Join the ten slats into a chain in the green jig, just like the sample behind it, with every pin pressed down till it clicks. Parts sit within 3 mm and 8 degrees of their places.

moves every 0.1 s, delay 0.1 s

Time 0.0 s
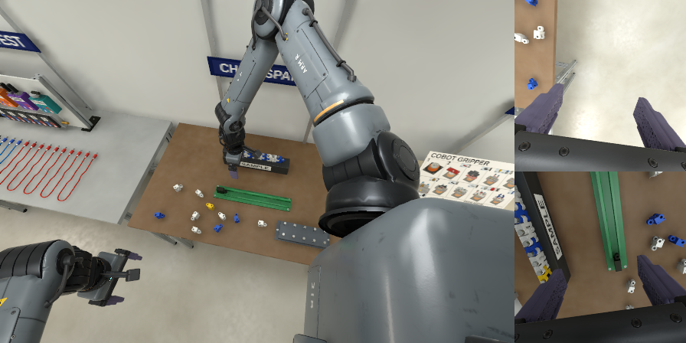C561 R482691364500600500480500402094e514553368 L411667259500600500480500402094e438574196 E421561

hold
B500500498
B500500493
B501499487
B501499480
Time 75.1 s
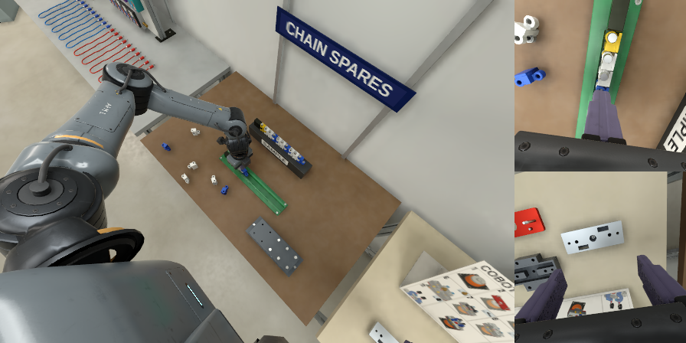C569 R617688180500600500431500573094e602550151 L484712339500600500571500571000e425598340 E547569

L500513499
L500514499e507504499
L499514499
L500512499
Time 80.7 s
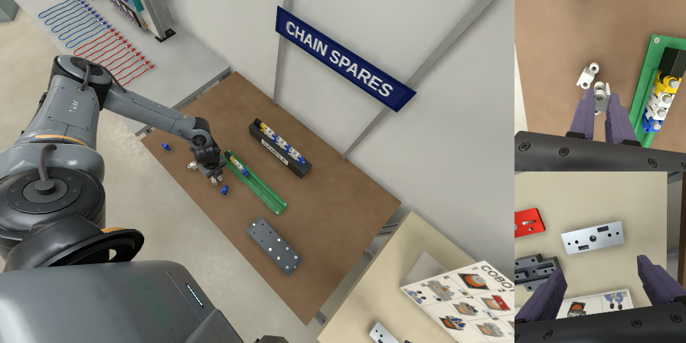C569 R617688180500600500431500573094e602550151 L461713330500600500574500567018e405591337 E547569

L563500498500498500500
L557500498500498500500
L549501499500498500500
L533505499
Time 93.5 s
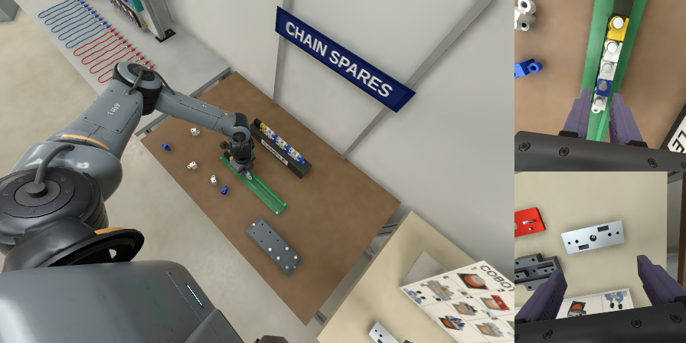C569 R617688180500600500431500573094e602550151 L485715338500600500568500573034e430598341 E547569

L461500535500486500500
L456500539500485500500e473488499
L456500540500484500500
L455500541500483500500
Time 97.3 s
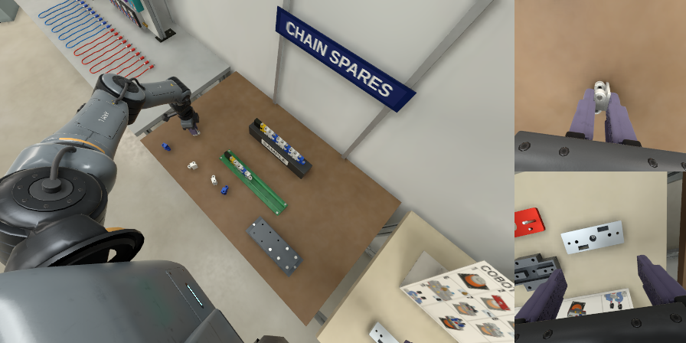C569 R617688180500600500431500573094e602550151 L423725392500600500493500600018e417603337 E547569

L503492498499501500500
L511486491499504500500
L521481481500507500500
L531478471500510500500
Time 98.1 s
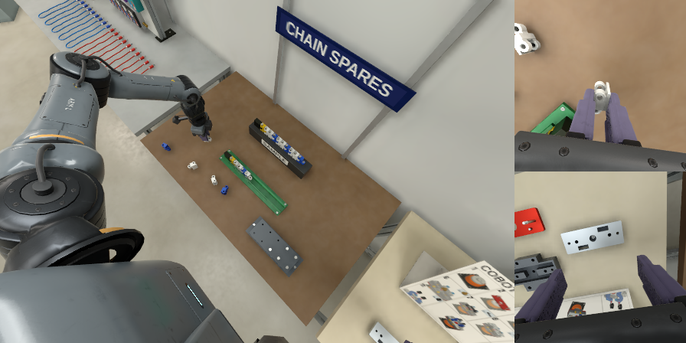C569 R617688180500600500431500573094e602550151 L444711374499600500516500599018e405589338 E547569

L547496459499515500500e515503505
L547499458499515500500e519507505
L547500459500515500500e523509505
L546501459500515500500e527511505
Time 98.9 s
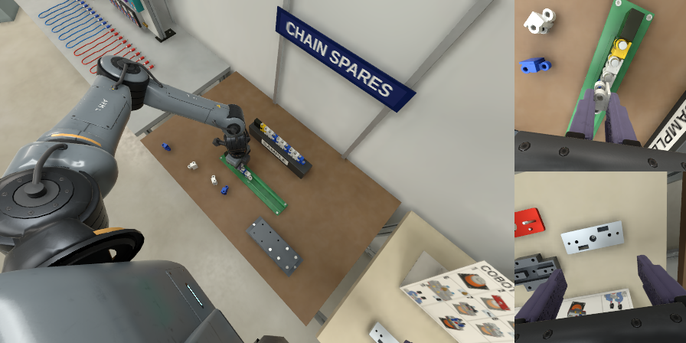C569 R617688180500600500431500573094e602550151 L485709337499600500559501581018e424594342 E547569

L536503468500512500500
L525510478500508500500
L514517487500504500500
L505518494
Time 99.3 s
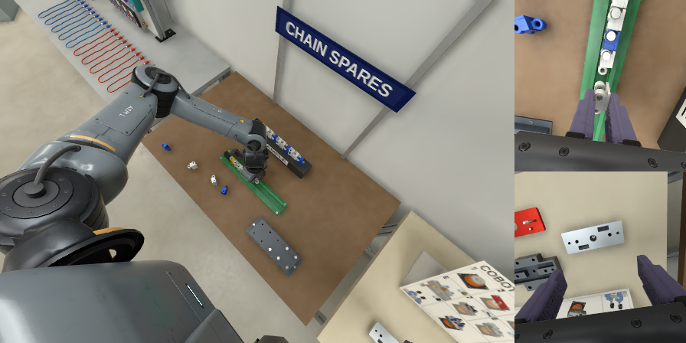C569 R617688180500600500431500573094e602550151 L499712325499600500571501571018e439600341 E547569

L501515499
L499508501
hold
hold
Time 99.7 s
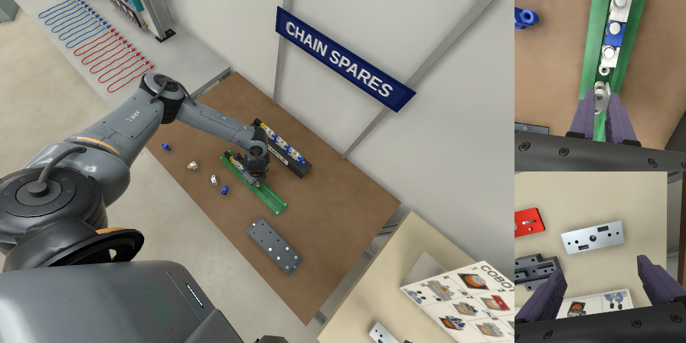C569 R617688180500600500431500573094e602550151 L499717325499600500571501571018e442604339 E547569

L501505501
L501511502500500499500
L499512502
L497510503
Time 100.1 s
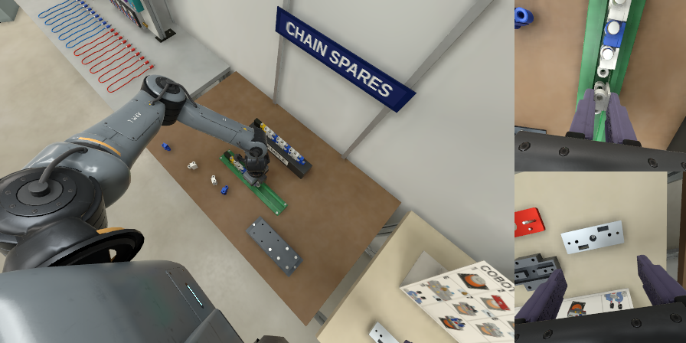C569 R617688180500600500431500573094e602550151 L500720325500600500571500571018e442605338 E547569

L494506506
L492502508
L491501509
L493500508
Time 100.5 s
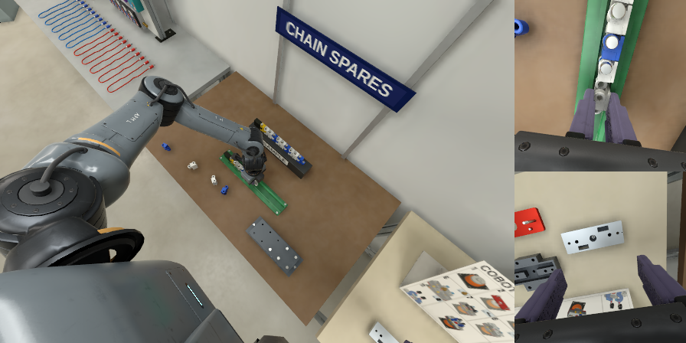C569 R617688180500600500431500573094e602550151 L497722328500600500571500571018e441605338 E547569

L495500505
L498500502500500500512
hold
L500500500
hold
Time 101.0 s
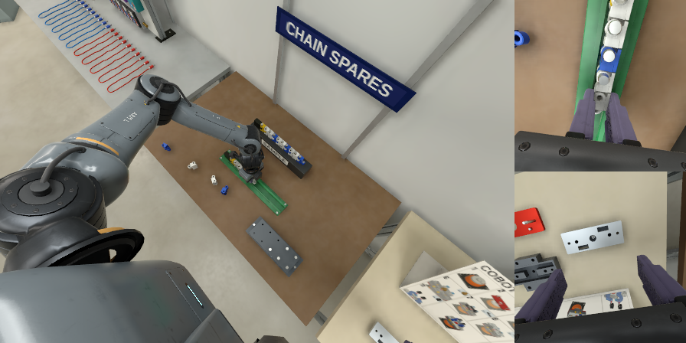C569 R617688180500600500431500573094e602550151 L495722329500600500571500571018e439605338 E547569

hold
hold
hold
hold
L500494500
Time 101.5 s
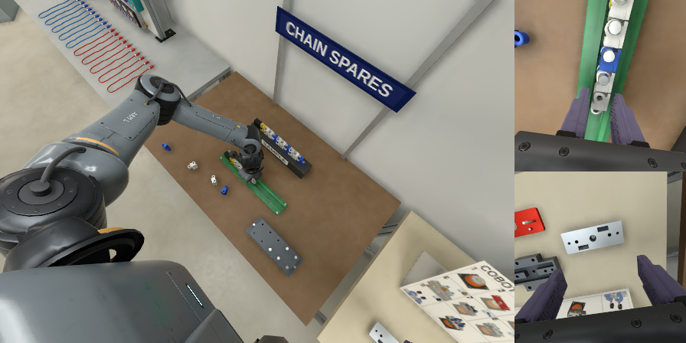C569 R617688180500600500431500573094e602550151 L495722329500600500571500571030e439605338 E547569

L500487499
L502485495
L503487486e502494503
L507493469
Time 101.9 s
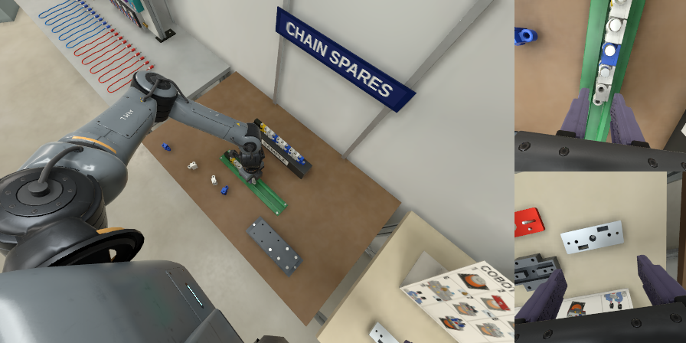C569 R617688180500600500431500573094e602550151 L496717328500600500571500571030e437603339 E547569

L512498453
L515500439
L517500434
L516500432e536520483
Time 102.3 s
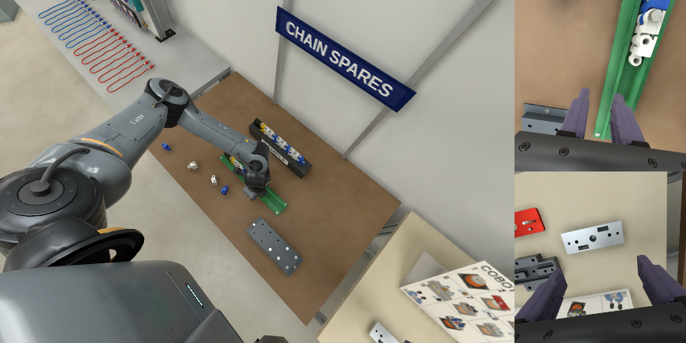C569 R617688180500600500431500573094e602550151 L501716306500600500571500571030e444606337 E547569

L516500431
L517501432
L517501433
L515501439
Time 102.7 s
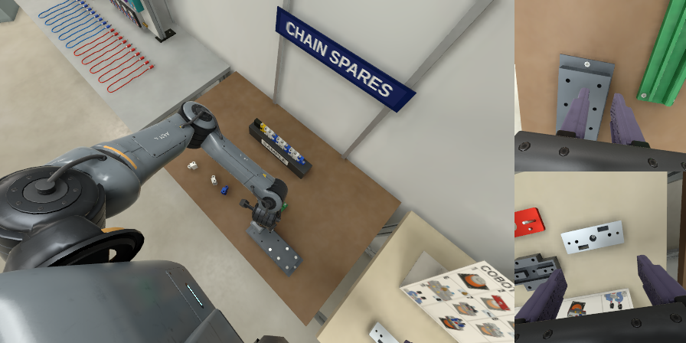C569 R617688180500600500431500573094e602550151 L509716276500600500571500571030e460616328 E547569

L513502447500501500500
L508503463e524510476
L504502479e514504486
L502501493
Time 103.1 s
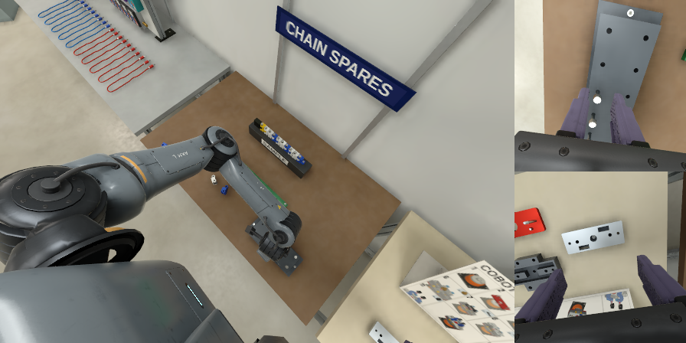C569 R617688180500600500431500573094e602550151 L513717256500600500572500570030e473624315 E547569

hold
L500500500
hold
L500501500
L500505500
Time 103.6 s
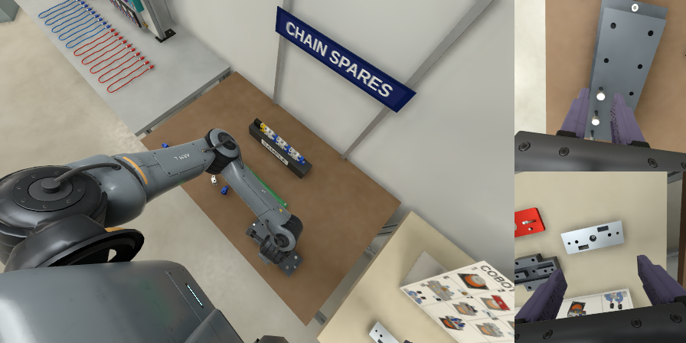C569 R617688180500600500431500573094e602550151 L514717255500600500571500570030e475624313 E547569

L500509500
L501510499
L501508500
hold
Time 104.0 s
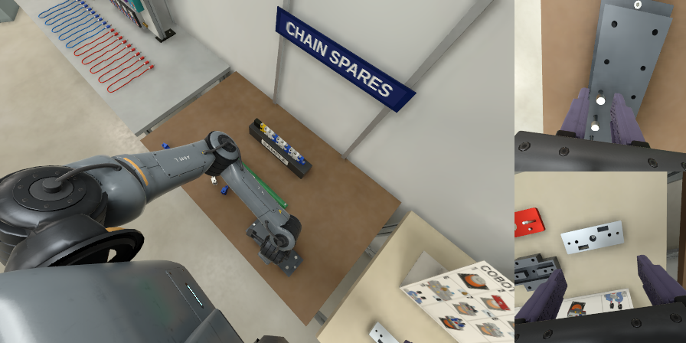C569 R617688180500600500431500573094e602550151 L514721254500600500571500570030e474625312 E547569

hold
L500500500
L500500500500500501470
hold
hold
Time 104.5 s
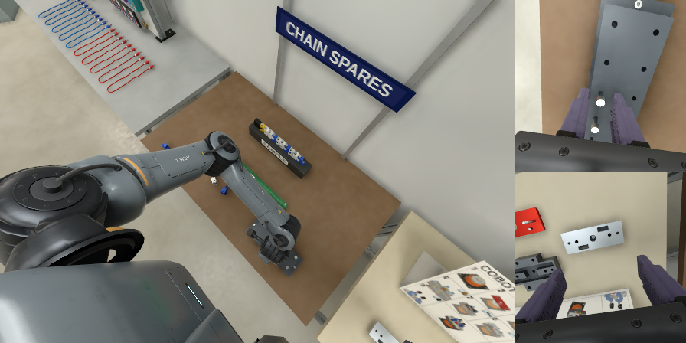C569 R617688180500600500431500573094e602550151 L514721255500600500571500570030e474626312 E547569

hold
hold
hold
hold
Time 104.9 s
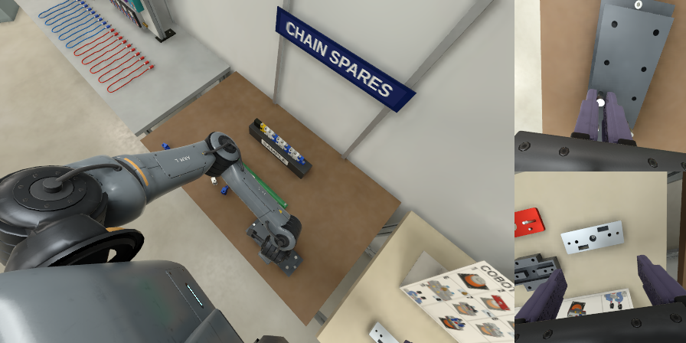C569 R617688180500600500431500573094e602550151 L514721255499600500571501570011e474626312 E547569

hold
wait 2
L500492500
L500482500
L500473501e506488508
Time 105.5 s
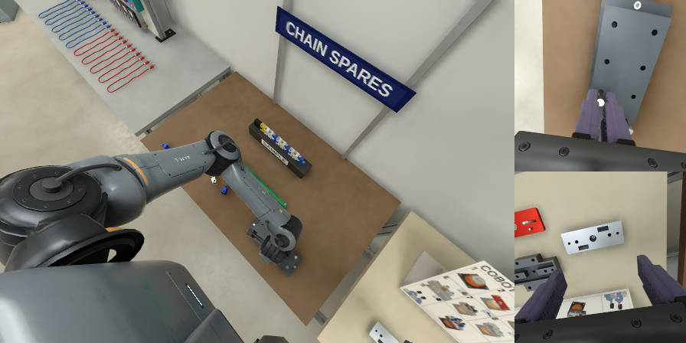C569 R617688180500600500431500573094e602550151 L514720254499600500572501570010e474625312 E547569

L500469504e513478513
L497476515500500500500e511471520
L492486528e497473526
L487494544e477478532
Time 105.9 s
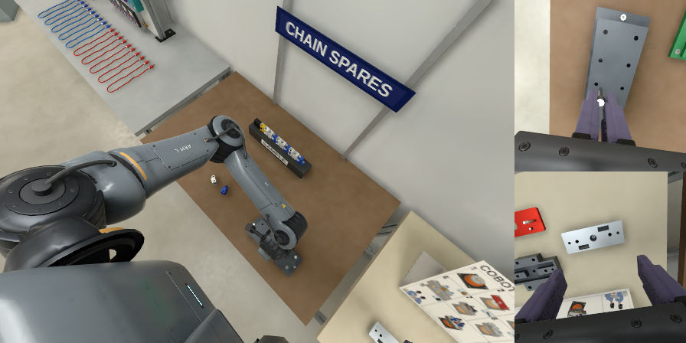C569 R618688180500600500431500573094e602550151 L513708259500600500572500570010e478617318 E547569

L485498555e463481534
L484500561
L483500562
L483500563
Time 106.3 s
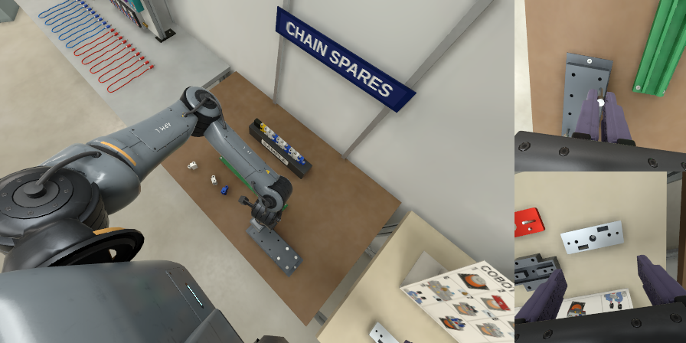C569 R617688180500600500431500573094e602550151 L506707283500600500571500570010e464608332 E547569

L483500563
L483501563
L483501561
L485502556
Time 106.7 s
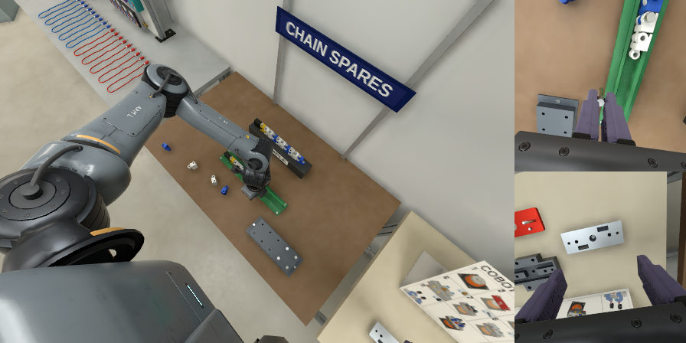C569 R617688180500600500431500573094e602550151 L498707311499600500571501570010e445599340 E547569

L488502549
L491502534
L494502519
L497502508
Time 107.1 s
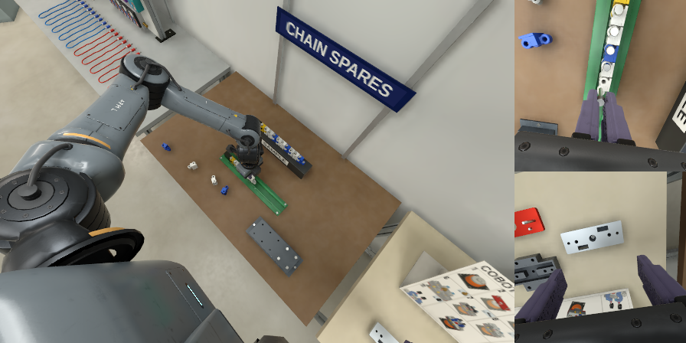C569 R617688180500600500431500573094e602550151 L494708329500600500571501570010e435595342 E547569

hold
hold
hold
L501503499499500500500
L501506499498500501500
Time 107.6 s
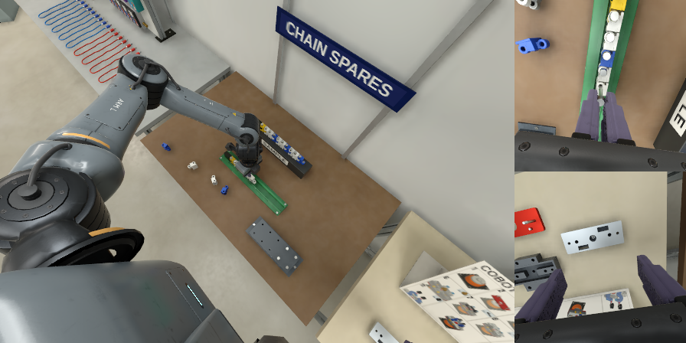C569 R617688180500600500431500573094e602550151 L493708330500600500571500570010e435595343 E547569

L501508500
L501509500
L500510500
L499509500
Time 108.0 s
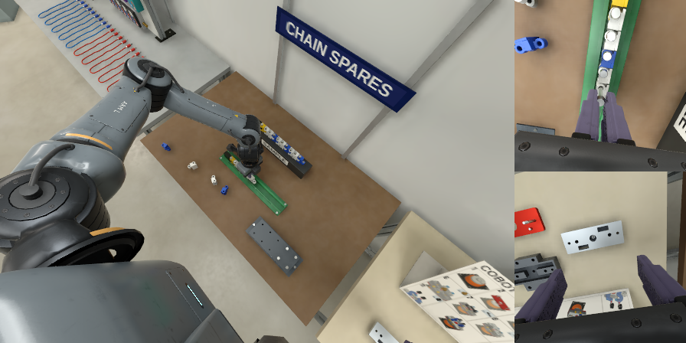C569 R617688180500600500431500573094e602550151 L493711330499600498571502570010e437597342 E547569

L499508500
L499507500500500500510
hold
hold
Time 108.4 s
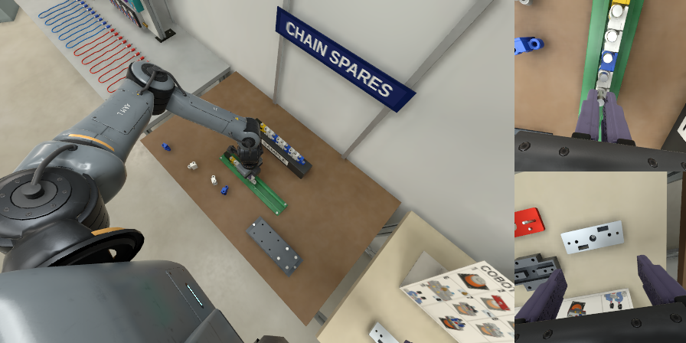C569 R617688180500600500431500573094e602550151 L493715330499600498571502570010e437598341 E547569

hold
hold
hold
hold
hold
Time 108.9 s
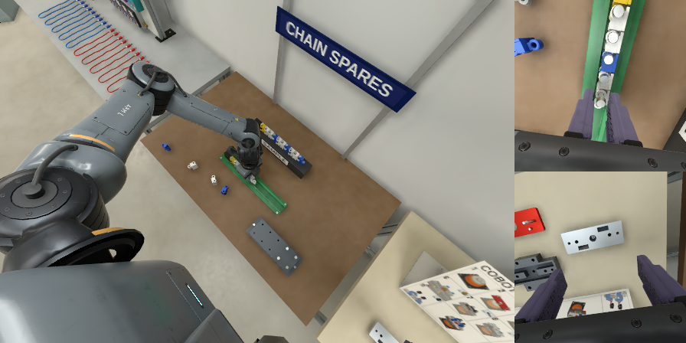C569 R617688180500600500431500573094e602550151 L493715330499600498571502570020e437599341 E547569

L501492500501500499500
L500485500502500499479
L500489500
L500497499
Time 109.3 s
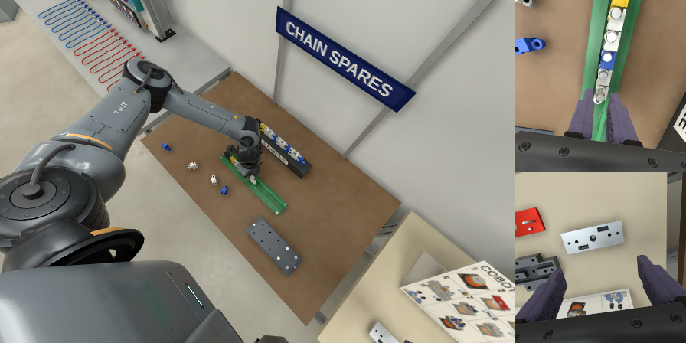C569 R617688180500600500431500573094e602550151 L493711330500600500571500570020e436597342 E547569

hold
hold
hold
hold
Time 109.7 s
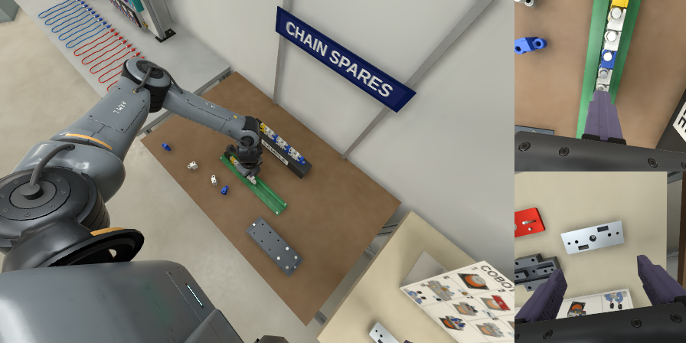C569 R617688180500600500431500573094e602550151 L493711330500600500571500570000e436597342 E547569

hold
L500508500
L500515500e506505498
L500515499
L500513500
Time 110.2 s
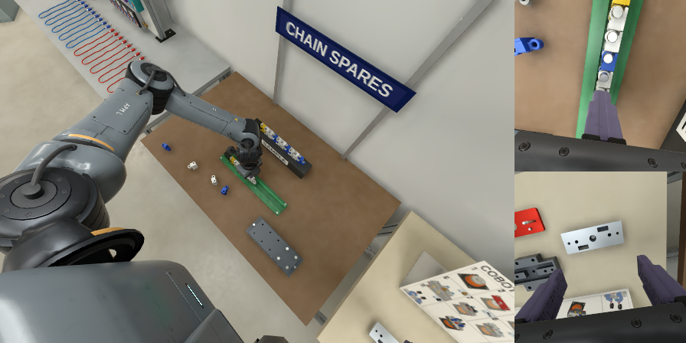C569 R617688180500600500431500573094e602550151 L493714330500600500571501570000e437598341 E547569

L499514499
L500512499
hold
L500507499
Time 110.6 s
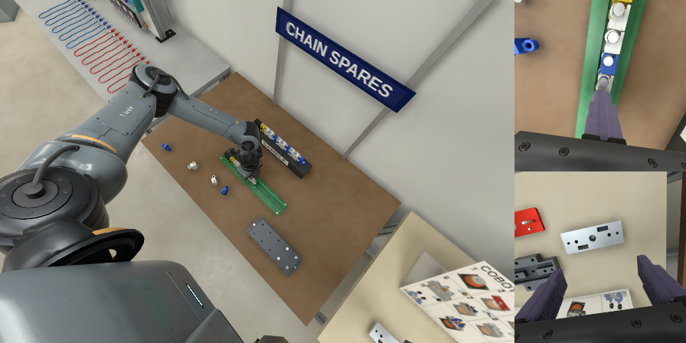C569 R617688180500600500431500573094e602550151 L493718330499600499571501570000e438600341 E547569

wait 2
L500502499
L500497499501500500538
L500494499500499500500
L499493500500497499500
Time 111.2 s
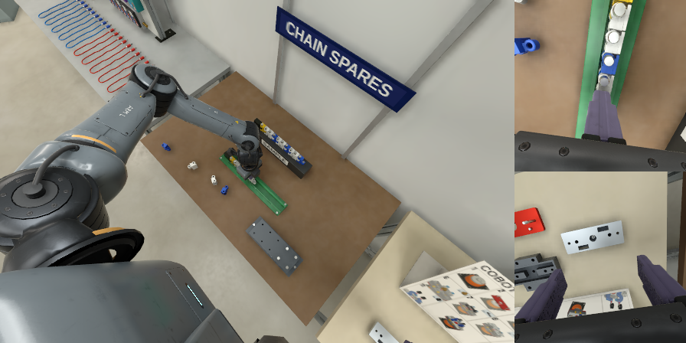C569 R617688180500600500431500573094e602550151 L493717330499600500572501570000e438599341 E547569

L495496499500490499500
L491499495500482500500
L486500492500473500500
L482500491500466500500e482502498
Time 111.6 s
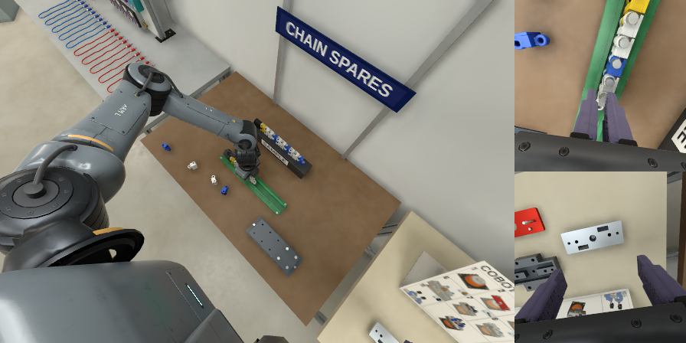C569 R617688180500600500431500573094e602550151 L491715329500600500560500580020e434599341 E547569

L479500491500462500500e481501498
L480500491500460500500
L480500489500459500500
L480500489500460500500
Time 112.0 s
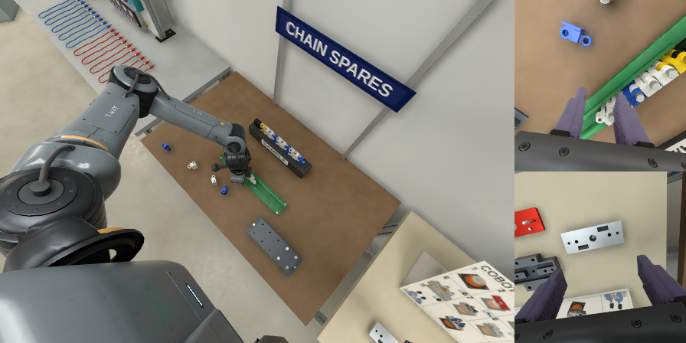C569 R617688180500600500431500573094e602550151 L483715325500600500508500600038e425600340 E547569

L480501490500460500500
L480501491500460500500
L480501490500460500500e483498496
L480502490500460500500e484497496
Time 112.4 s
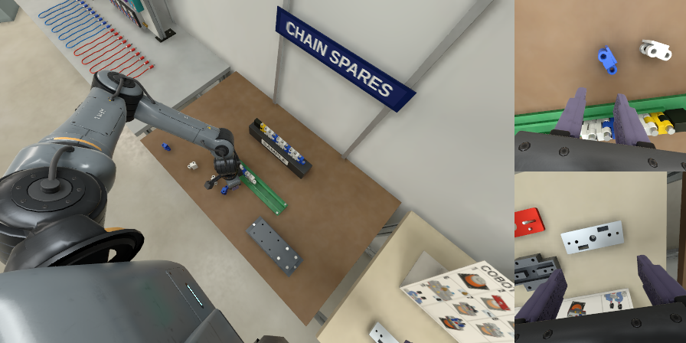C569 R617688180500600500431500573094e602550151 L474715320500600500449500586038e416601337 E547569

L482504491500464500500
L484506491499469500500
L489505495500478500500
L494504497500488500500
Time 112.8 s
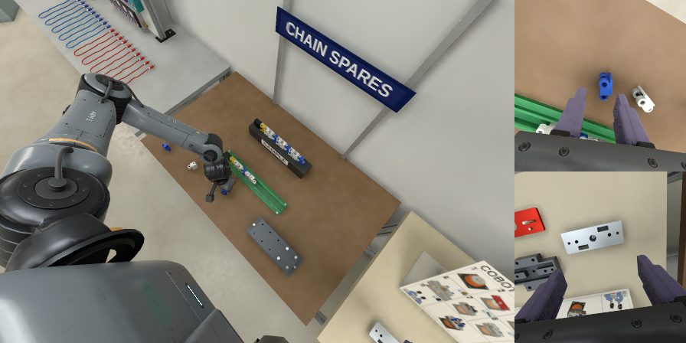C569 R617688180500600500431500573094e602550151 L466717316500600500412500547038e410601335 E547569

L498502499500495500500
hold
hold
hold
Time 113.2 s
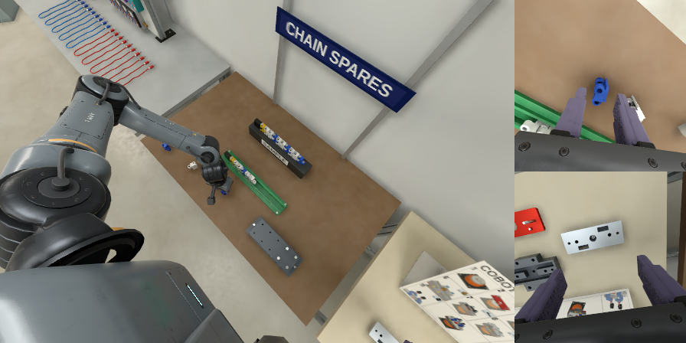C569 R617688180500600500431500573094e602550151 L464718316500600500407500537038e408601335 E547569

L501505501
L501511502500501500500
L501513501
L500511501
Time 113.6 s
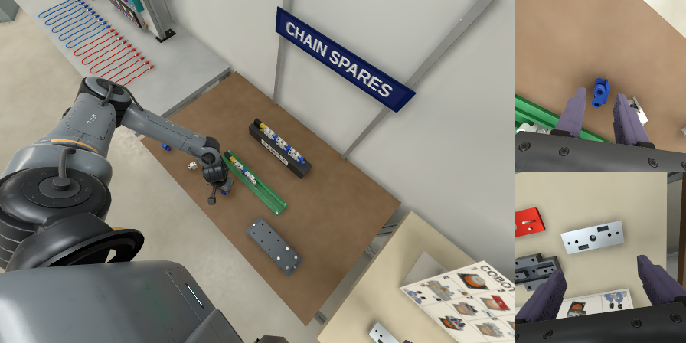C569 R617688180500600500431500573094e602550151 L464721316499600500407500537038e409602334 E547569

L500509501
L500506500
L500503499
L500501500
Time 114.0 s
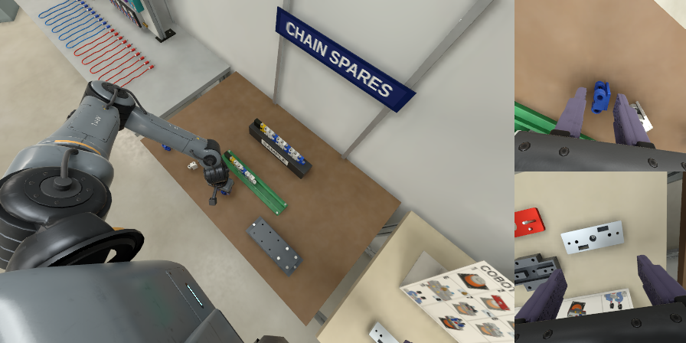C569 R617688180500600500431500573094e602550151 L465725316500600500407500537038e411605334 E547569

hold
L501500500500500499462
hold
hold
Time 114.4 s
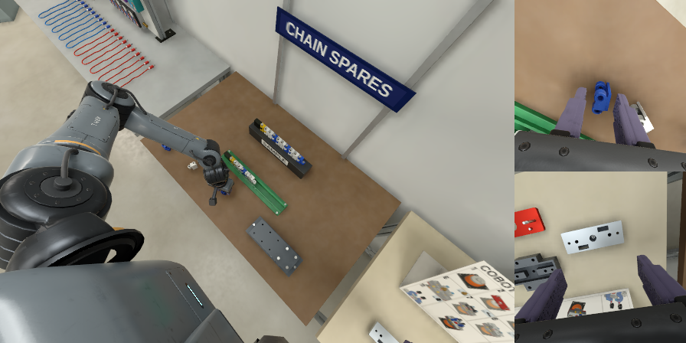C569 R617688180500600500431500573094e602550151 L465725316500600500407500537038e410605334 E547569

hold
hold
hold
hold
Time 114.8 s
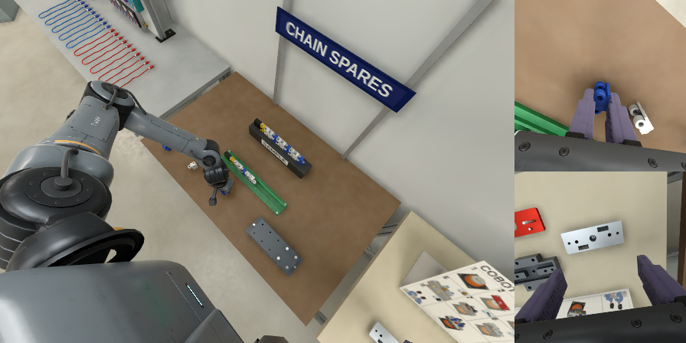C569 R617688180500600500431500573094e602550151 L465725316500600500407500537019e410605334 E547569

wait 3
L500492500500501500500
L502483500500503500500
L507476502500510500500
L513475502500519501500e507489508
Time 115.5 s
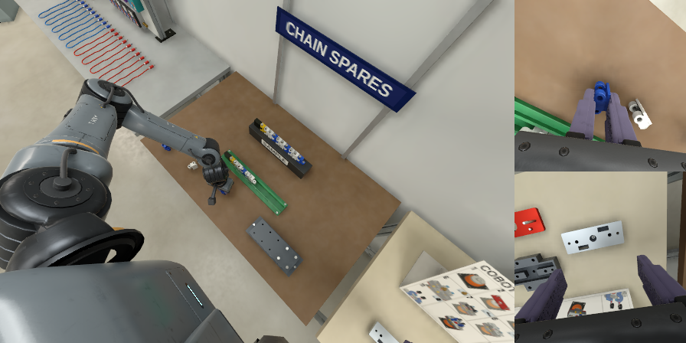C569 R617688180500600500431500573094e602550151 L465721316501600500408500539018e409603334 E547569

L521483502500529501500
L527492502500537500500
L529498502500542500500
L529500503500543500500
